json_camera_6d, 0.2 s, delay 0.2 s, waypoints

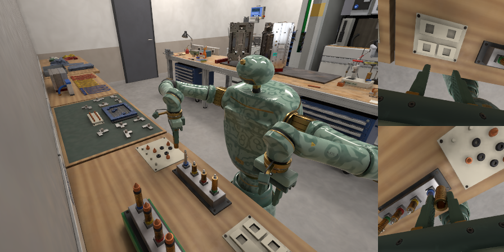R -63 64 959, 2 88 48, -27 -46 85, 23. L 245 216 616, 2 87 49, -58 -39 72, 40. Base. Camera 700, -2 -88 -48
{"right": {"position": [-0.063, 0.064, 0.959], "rotation": [-0.964, 0.142, -0.226, -0.266, -0.456, 0.849], "gripper": 0.023}, "left": {"position": [0.245, 0.216, 0.616], "rotation": [-0.818, 0.296, -0.494, -0.576, -0.388, 0.720], "gripper": 0.040}, "base": [0.000, 0.000, 0.000]}

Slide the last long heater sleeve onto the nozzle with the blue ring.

{"right": {"position": [-0.019, 0.063, 0.923], "rotation": [-0.966, 0.138, -0.218, -0.258, -0.454, 0.853], "gripper": 0.000}, "left": {"position": [0.245, 0.216, 0.617], "rotation": [-0.816, 0.307, -0.490, -0.578, -0.383, 0.721], "gripper": 0.040}, "base": [0.000, 0.000, 0.000]}
